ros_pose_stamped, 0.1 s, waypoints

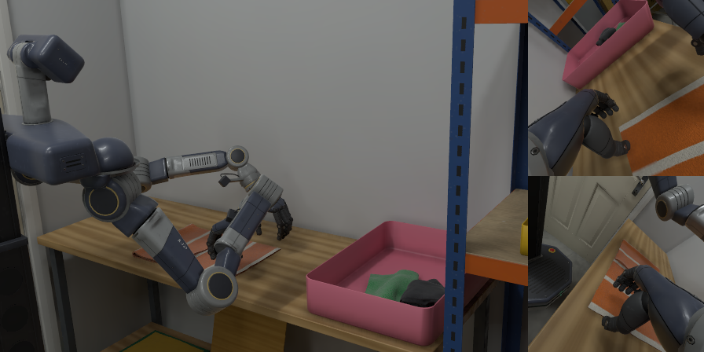R 409 -172 859, -2 8 -100, -20 98 8, 58, tips 15 10 124, 21 84 126, 4 83 125, -12 84 121, -27 86 109. L 608 -134 860, 0 0 -100, -20 98 0, 58, tips 15 -10 124, 21 -83 125, 4 -83 125, -12 -84 121, -27 -86 109. Base. Camera -562 -1389 1522, 65 71 -28, 72 -69 -5
right_pose: {position: {x: 0.4093, y: -0.1720, z: 0.8590}, orientation: {x: 0.100, y: -0.994, z: -0.042, w: 0.005}}
right_gripper: {position: 0.0581}
right_thumb: {thumb_x: 0.0149, thumb_y: 0.0103, thumb_z: 0.1245}
right_index: {index_x: 0.0207, index_y: 0.0836, index_z: 0.1255}
right_middle: {middle_x: 0.0042, middle_y: 0.0831, middle_z: 0.1254}
right_ring: {ring_x: -0.0125, ring_y: 0.0838, ring_z: 0.1214}
right_little: {little_x: -0.0274, little_y: 0.0862, little_z: 0.1094}
left_pose: {position: {x: 0.6085, y: -0.1339, z: 0.8595}, orientation: {x: -0.100, y: 0.995, z: 0.002, w: 0.001}}
left_gripper: {position: 0.0585}
left_thumb: {thumb_x: 0.0151, thumb_y: -0.0098, thumb_z: 0.1244}
left_index: {index_x: 0.0210, index_y: -0.0832, index_z: 0.1252}
left_middle: {middle_x: 0.0039, middle_y: -0.0833, middle_z: 0.1249}
left_ring: {ring_x: -0.0125, ring_y: -0.0840, ring_z: 0.1215}
left_little: {little_x: -0.0272, little_y: -0.0858, little_z: 0.1094}
base: {forward: 0.0000, left: 0.0000, turn_left: 0.000}

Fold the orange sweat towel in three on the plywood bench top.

right_pose: {position: {x: 0.4097, y: -0.1711, z: 0.8493}, orientation: {x: 0.100, y: -0.994, z: -0.040, w: 0.004}}
right_gripper: {position: 0.0492}
right_thumb: {thumb_x: 0.0149, thumb_y: 0.0153, thumb_z: 0.1245}
right_index: {index_x: 0.0207, index_y: 0.0786, index_z: 0.1255}
right_middle: {middle_x: 0.0042, middle_y: 0.0781, middle_z: 0.1254}
right_ring: {ring_x: -0.0125, ring_y: 0.0788, ring_z: 0.1214}
right_little: {little_x: -0.0274, little_y: 0.0822, little_z: 0.1094}
left_pose: {position: {x: 0.6093, y: -0.1348, z: 0.8496}, orientation: {x: -0.100, y: 0.995, z: 0.001, w: 0.001}}
left_gripper: {position: 0.0487}
left_thumb: {thumb_x: 0.0151, thumb_y: -0.0158, thumb_z: 0.1244}
left_index: {index_x: 0.0210, index_y: -0.0782, index_z: 0.1252}
left_middle: {middle_x: 0.0039, middle_y: -0.0784, middle_z: 0.1249}
left_ring: {ring_x: -0.0125, ring_y: -0.0790, ring_z: 0.1215}
left_little: {little_x: -0.0272, little_y: -0.0818, little_z: 0.1094}
base: {forward: -0.0001, left: 0.0000, turn_left: 0.000}
